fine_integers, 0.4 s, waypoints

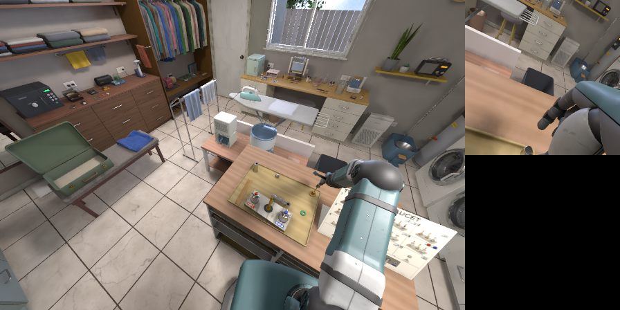R 707 -139 133, 10 18 -98, 87 -50 0, 23, tips 15 20 124, 16 74 125, 6 43 74. Base. Camera 17 199 941, 66 22 -71, 32 -95 0
70675,-13891,13300,-26164,-15099,-2760,2340,1529,2030,12421,1556,7394,12521,630,4345,7431,0,0,0

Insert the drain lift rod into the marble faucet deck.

70642,-13937,12977,-26171,-15269,-2621,1751,1529,2430,12421,1556,6994,12521,630,4367,7348,1,0,-1
